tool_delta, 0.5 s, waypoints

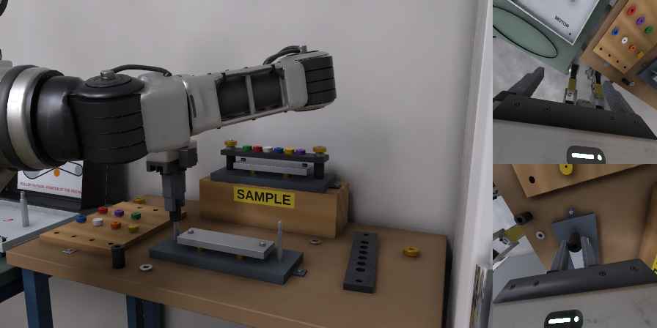R -144 261 859, 1 100 0, 42 0 91, 23. L -519 103 888, 0 100 0, 100 0 -9, 110. Base. Camera 347, 0 21 98, 100 0 0

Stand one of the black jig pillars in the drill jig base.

R500500520500500500477 B500500500
